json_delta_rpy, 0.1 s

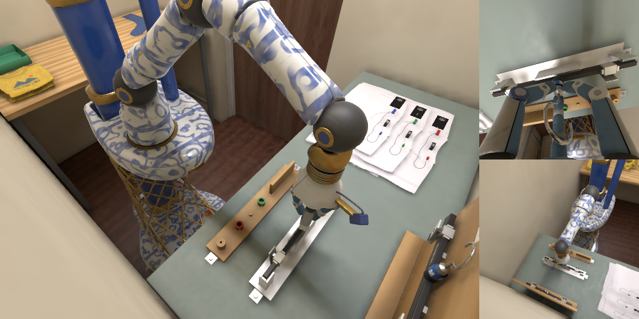R 594 87 108, 0 -1 -100, -61 -79 1, 16, tips 0 -15 146, 13 9 146, -15 8 147. Base. Camera 710 -205 613, -50 44 -75, 68 74 -2

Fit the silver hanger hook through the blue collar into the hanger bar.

{"arm": {"position": {"x": 0.1, "y": 0.5, "z": 0.4}, "rotation": {"roll": -0.1, "pitch": 0.2, "yaw": 12.1}, "grip": 0.12}}
